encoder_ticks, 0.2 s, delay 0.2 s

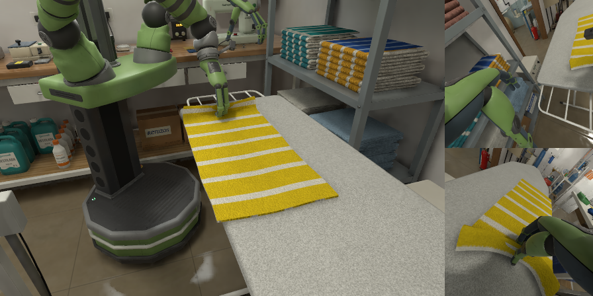R joints 3 45 27 116 -90 65 132, 584 -128 896, -6 6 -100, 69 -72 -8, 7, tips 16 33 147, 22 55 141, 6 56 141. L joints -73 13 -67 133 -58 12 58, 515 198 1054, 0 0 -100, -100 0 0, 118, tips 15 27 141, 23 -110 144, 6 -110 144. Torso joints 494. Camera 996 -828 1236, -43 75 -51, 87 48 -3
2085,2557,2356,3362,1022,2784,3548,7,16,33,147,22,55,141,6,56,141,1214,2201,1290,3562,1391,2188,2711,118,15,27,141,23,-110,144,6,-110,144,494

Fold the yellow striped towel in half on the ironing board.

2098,2552,2360,3352,1038,2771,3520,0,17,54,144,21,43,138,6,52,140,1215,2202,1292,3561,1392,2189,2710,118,15,27,141,23,-110,144,6,-110,144,494
